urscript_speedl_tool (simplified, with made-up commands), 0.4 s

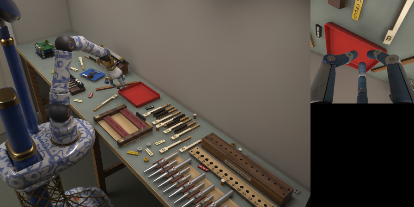R -230 1047 1718, 32 94 12, -51 7 86, 24, tips 0 -20 146, 17 10 146, -17 10 146. Base. Camera 1153, -1 57 82, 100 2 0

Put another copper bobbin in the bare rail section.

speedl(in_tool([-0.116, -0.197, 0.056, 0.02, -0.03, 0.44]), a=5)
rq_move(212)
set_thumb([0.000, 0.000, 0.000])
set_index([0.000, 0.000, 0.000])
set_middle([0.000, 0.000, 0.000])
set_base([0.000, 0.000, 0.000])
